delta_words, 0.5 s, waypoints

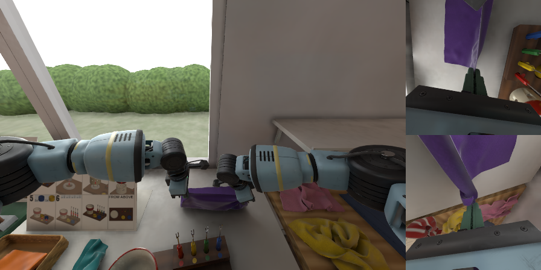R 190 469 351, 53 84 15, -4 -15 99, 2. L -64 431 335, 10 98 15, 0 15 -99, 3. Base. Head 0 29. Camera 576, 0 48 88, 100 0 0

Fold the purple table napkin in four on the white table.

R right 5 down 1 near 7 tipnear 1 ccw 2 tipleft 1 close 2 L right 2 down 1 near 6 tipaway 0 open 3 B500500500 E501500
